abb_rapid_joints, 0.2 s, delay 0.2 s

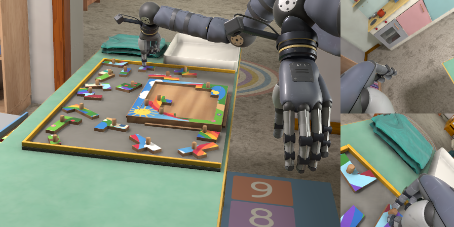R joints 16 35 24 66 -11 -82 67, 411 -704 34, -1 0 -100, -16 -99 0, 1, tips 15 34 125, 16 57 126, 6 44 73, -10 41 65, -21 39 59. L joints 82 86 -90 135 55 -109 127, 359 430 231, 0 0 -100, -17 -99 0, 96, tips 15 12 123, 21 -106 124, 4 -106 125, -13 -107 122, -28 -104 102. Torso joints 721. Base. Camera 707 1185 595, -19 -91 -37, -98 19 5
T_ROB_R: MoveAbsJ [15.8,35.2,24.4,65.9,-10.6,-81.6,66.6], vmax, fine, tool0;
T_ROB_R: g_MoveTo 1.3;
T_ROB_R: Set_thumb [15.3,34.3,124.5];
T_ROB_R: Set_index [15.9,57.4,125.6];
T_ROB_R: Set_middle [5.8,43.8,73.3];
T_ROB_R: Set_ring [-9.9,40.6,65.1];
T_ROB_R: Set_little [-21.5,39.3,58.7];
T_ROB_L: MoveAbsJ [82.2,85.9,-90.0,135.4,55.2,-108.5,126.6], vmax, fine, tool0;
T_ROB_L: g_MoveTo 96.0;
T_ROB_L: Set_thumb [15.0,12.0,123.1];
T_ROB_L: Set_index [21.1,-105.7,124.2];
T_ROB_L: Set_middle [4.0,-106.2,125.3];
T_ROB_L: Set_ring [-12.5,-106.9,121.5];
T_ROB_L: Set_little [-28.1,-104.4,102.2];
Set_torso [721.3];
Set_base [0.0,0.0,0.0];

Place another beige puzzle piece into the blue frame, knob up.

T_ROB_R: MoveAbsJ [15.8,35.5,24.7,67.7,-10.5,-83.4,65.9], vmax, fine, tool0;
T_ROB_R: g_MoveTo 0.2;
T_ROB_R: Set_thumb [15.9,38.5,123.0];
T_ROB_R: Set_index [16.0,55.5,124.3];
T_ROB_R: Set_middle [5.8,43.9,69.1];
T_ROB_R: Set_ring [-9.9,40.6,62.5];
T_ROB_R: Set_little [-21.5,39.3,55.7];
